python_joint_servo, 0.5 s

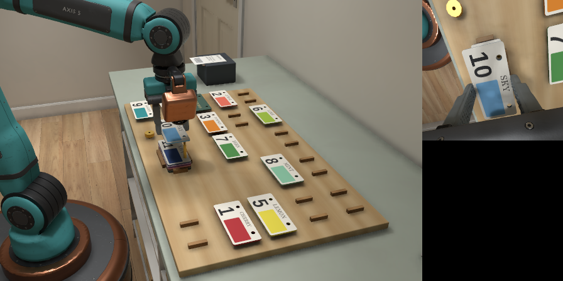R joints 6 -17 119 0 77 61, 478 -41 104, 0 0 -100, 92 40 0, 54. Camera 665 -916 565, -9 87 -49, 99 11 0
arm.servo_j([0.098, -0.292, 2.080, -0.002, 1.352, 1.066])
arm.gripper.move(0.054)

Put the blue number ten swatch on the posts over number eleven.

arm.servo_j([0.100, -0.282, 2.130, -0.002, 1.292, 1.064])
arm.gripper.move(0.044)
